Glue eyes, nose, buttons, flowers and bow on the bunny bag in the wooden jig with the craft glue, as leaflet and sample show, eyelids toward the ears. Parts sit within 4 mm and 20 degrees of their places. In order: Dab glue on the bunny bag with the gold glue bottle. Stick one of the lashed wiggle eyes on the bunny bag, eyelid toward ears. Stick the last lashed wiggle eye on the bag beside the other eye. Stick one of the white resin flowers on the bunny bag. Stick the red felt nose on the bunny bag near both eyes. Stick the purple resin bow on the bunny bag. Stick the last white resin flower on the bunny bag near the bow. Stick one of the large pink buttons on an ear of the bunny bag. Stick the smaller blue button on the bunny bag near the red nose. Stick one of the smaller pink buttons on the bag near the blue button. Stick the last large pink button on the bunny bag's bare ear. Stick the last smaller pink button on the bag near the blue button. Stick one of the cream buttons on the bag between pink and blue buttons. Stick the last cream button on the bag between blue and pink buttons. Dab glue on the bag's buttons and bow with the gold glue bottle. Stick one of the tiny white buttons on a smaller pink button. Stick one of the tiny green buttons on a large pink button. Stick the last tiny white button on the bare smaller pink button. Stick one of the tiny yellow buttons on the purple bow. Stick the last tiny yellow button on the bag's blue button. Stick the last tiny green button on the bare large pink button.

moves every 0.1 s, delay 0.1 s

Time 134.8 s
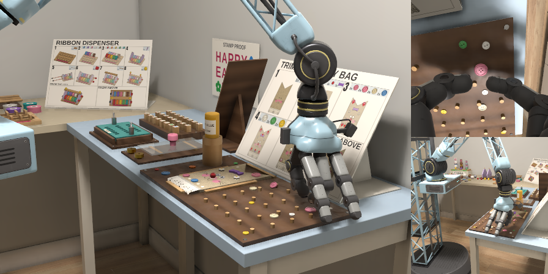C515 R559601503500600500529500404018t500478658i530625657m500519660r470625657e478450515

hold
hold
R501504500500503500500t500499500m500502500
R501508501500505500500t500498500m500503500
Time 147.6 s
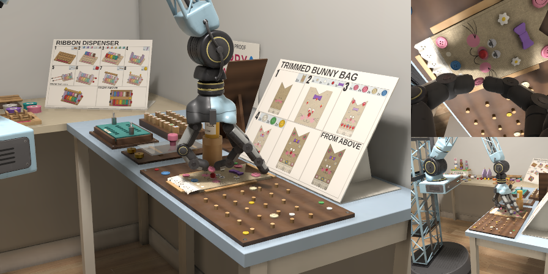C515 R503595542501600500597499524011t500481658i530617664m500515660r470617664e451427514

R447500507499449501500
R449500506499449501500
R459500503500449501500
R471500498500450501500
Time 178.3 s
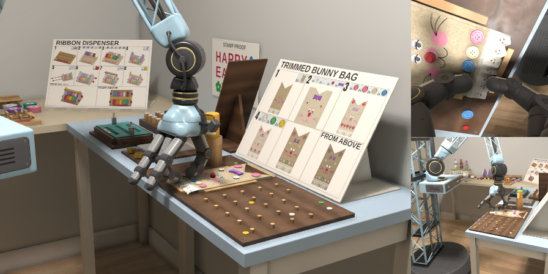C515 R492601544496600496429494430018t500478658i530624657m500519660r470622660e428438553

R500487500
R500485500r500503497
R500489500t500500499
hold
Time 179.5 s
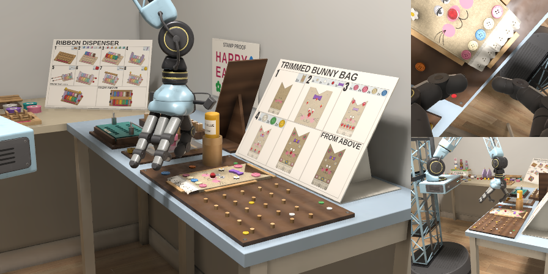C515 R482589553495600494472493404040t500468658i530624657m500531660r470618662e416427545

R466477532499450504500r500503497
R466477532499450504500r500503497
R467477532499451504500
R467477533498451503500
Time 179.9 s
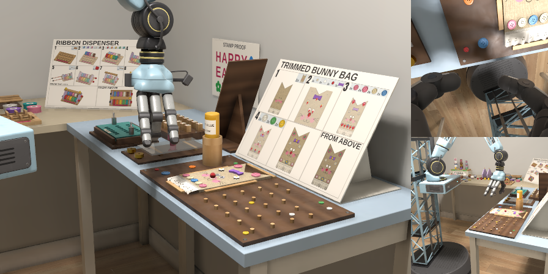C515 R468579566497599490544492410053t500461662i530624657m500537665r470616664e407420537

R467477533498451503500
R471478531497451502500r500506495
R478480527497451502500t500499501
R490484523497451502500
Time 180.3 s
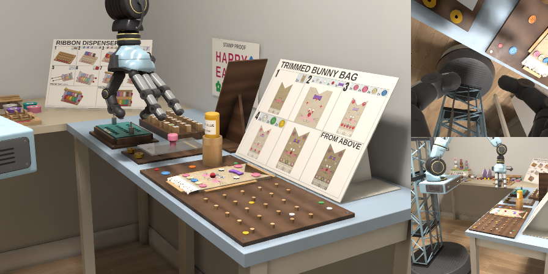C515 R456570579504599486593491463053t500461662i530624657m500537665r470617664e401416530

R504488517497451501500r500505496
R518493511497452500500r500505496
R528495507497453500500r500505496
R534498503497455499500r500504496
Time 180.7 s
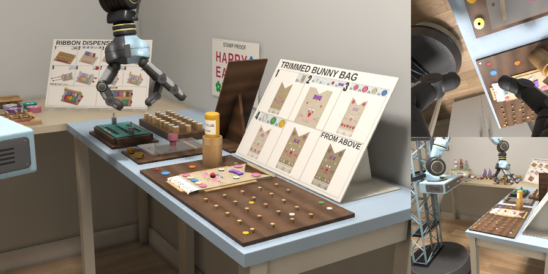C515 R462566584513598488594492533054t500460663i530624657m500537665r470622660e404416528

R537499500498457498500t500500499
R537500499498459498500
R537500499498461498500
R537500499499462498500
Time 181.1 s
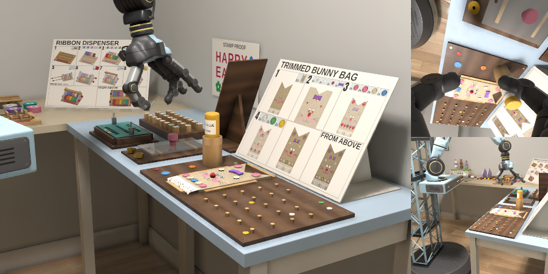C515 R478566585520598495557493582054t500460662i530624657m500537665r470624657e412416526

R533500499500465498500
R530500499500468498500
R529500499500470497500
R527500499500472498500
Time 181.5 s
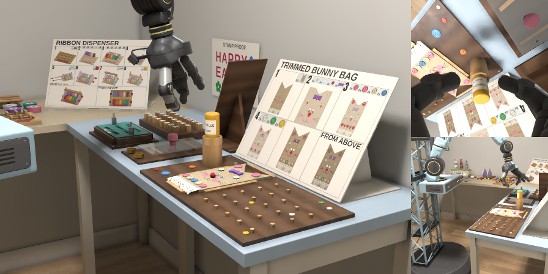C515 R491566585523597505512492599054t500460662i530624657m500537665r470624657e421416521

R525500499501474498500
R524500499501476498500
R523499499501476498500
R523499499501476499500e522504486
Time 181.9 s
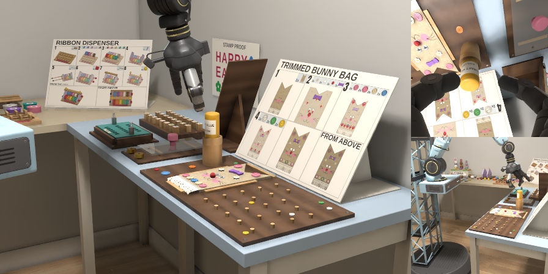C515 R501566585522597514475492596054t500460662i530624657m500537665r470624657e430417515

R524500499501476499500e521505489
R520500500501480499500e518505492
R512500499500489499500
hold
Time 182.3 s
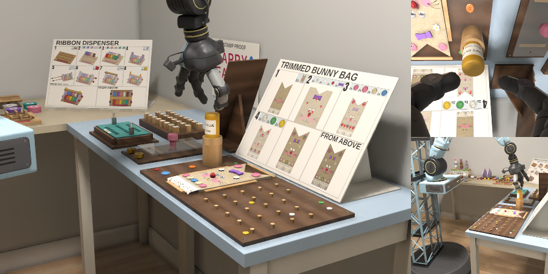C515 R509566584518596520449492586054t500460662i530624657m500537665r470624657e437419512

hold
hold
R499508498
R498516497
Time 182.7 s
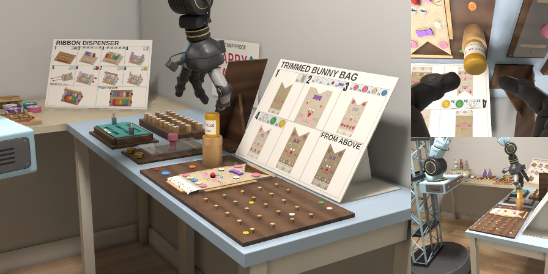C515 R509566584518596520449492586054t500460662i530624657m500537665r470624657e438419512

R499523498
R500524499
R500521500
R500515500
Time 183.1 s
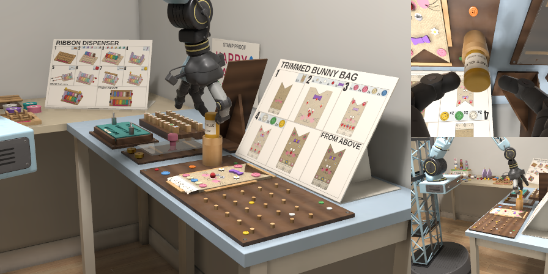C515 R509576584518596520449492586054t500460662i530624657m500537665r470624657e442423516

R499507499501499500500
hold
R500500500500500500500
R500500501
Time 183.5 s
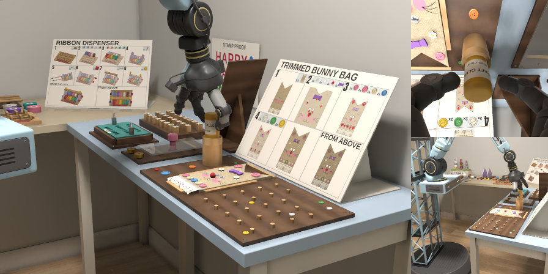C515 R509578583518596521449491585054t500460662i530624657m500537665r470624657e444424516

hold
hold
hold
Rt500503495m500497495
Rt500505495m500495495
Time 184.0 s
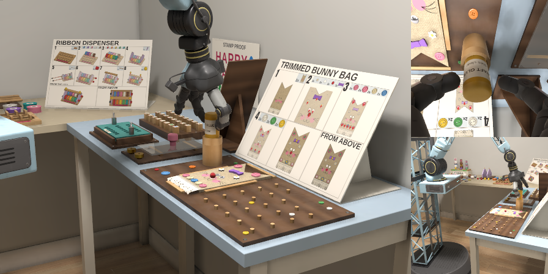C515 R509578584518596520449492586052t500461661i530624657m500537664r470624657e443424516

hold
Rt500503499m500496499
Rm500495500
Rm500495500
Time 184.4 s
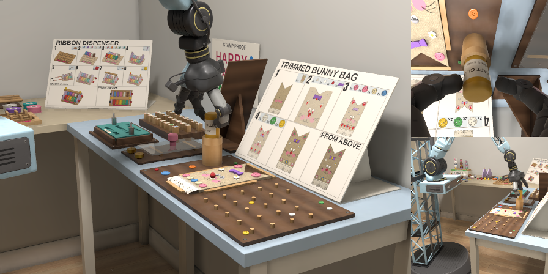C515 R509578584518596520449492586042t500465657i530624657m500531660r470624657e443424516

Rt500502501m500495500
Rt500503500m500495500
Rt500506500m500495500
Rt500506500m500495500
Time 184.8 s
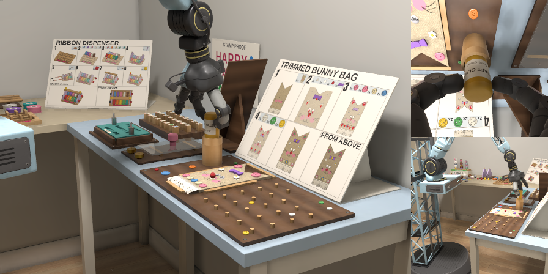C515 R509578584518596520449492586035t500467658i530624657m500526660r470624657e444424516

Rt500502500m500498499
Rt500503498i500495504m500493496r500495505
Rt500506497i500493506m500488494r500493506
Ri500492506r500493506
Rt500508497i500492506m500488495r500492506
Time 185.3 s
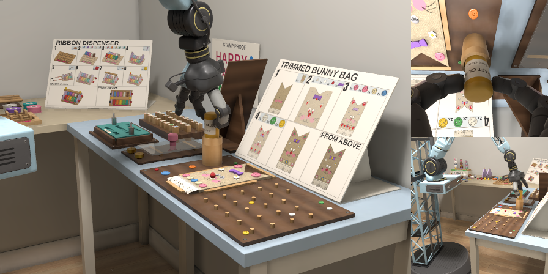C515 R509578584518596520449492586032t500469658i530619661m500525660r470620661e444424516

Ri500492506m500488495r500492506
Ri500492505r500492506
Ri500492505r500492505
Ri500492505r500492505
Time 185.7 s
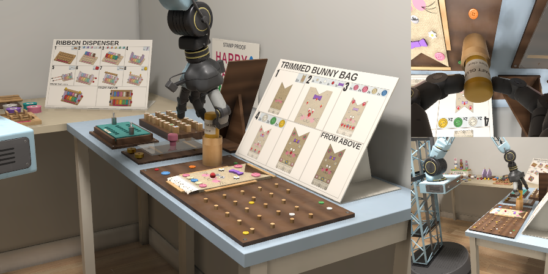C515 R509578584518596520449492586032t500469658i530609668m500525660r470611668e443424516

R500493500i500492505r500493504
R500480500i500492505r500492504
R501465500i500492504
R500454499r500495503
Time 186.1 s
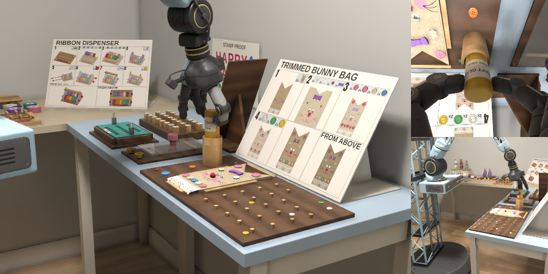C515 R509573584518596520449492586032t500469658i530600674m500525660r470601673e440421513

R507456494r500495502
R518467484i500498501
R531485475
R536500470
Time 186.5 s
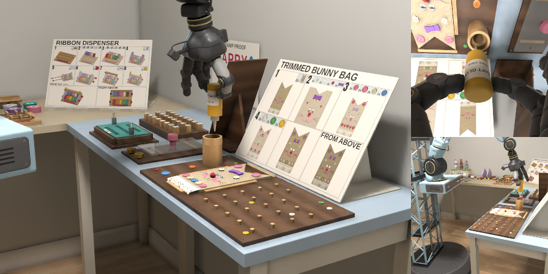C515 R514557579519596521449492585032t500469658i530596676m500525660r470595676e436417505

R532518473
R521535481
R510543491
R503539498
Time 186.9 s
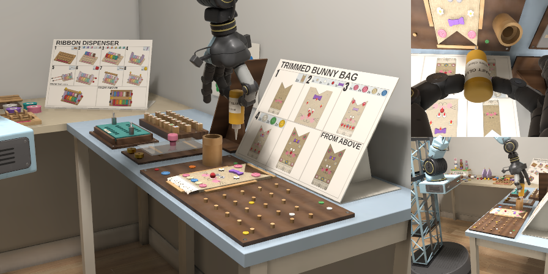C515 R525566570518596521449491585032t500469658i530595676m500525660r470595676e448422504

R499527500
R498515500
R499507500
R500505500
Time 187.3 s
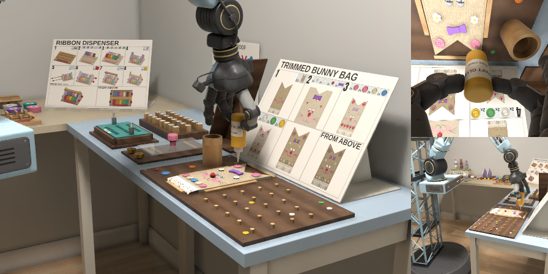C515 R526576570518596521449491585032t500469658i530595676m500525660r470595676e452425507

R500502500
R500495500
R505490491e495496495
R514490475
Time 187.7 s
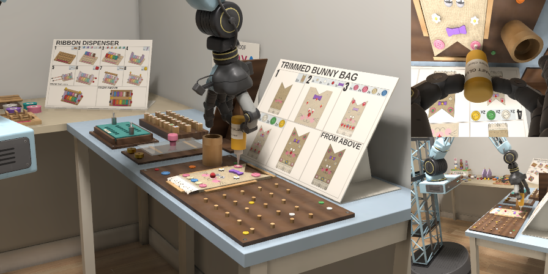C515 R526576569518596521449491585032t500469658i530595676m500525660r470595676e451425506

R521495463
R523500458
R518503468
R509502484
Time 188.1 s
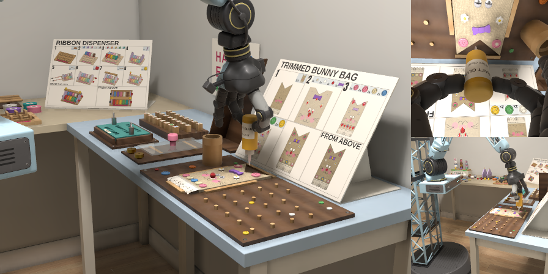C515 R534575554518596521449491586032t500469658i530595676m500525660r470595676e455425496

hold
R499499501
hold
hold
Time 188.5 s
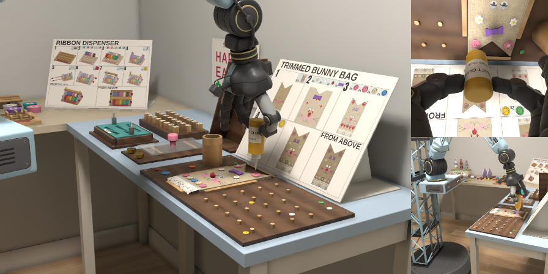C515 R535575553518596521449491585032t500469658i530595676m500525660r470595676e455425496

R500502500
R500505500
R501506500
R500505500
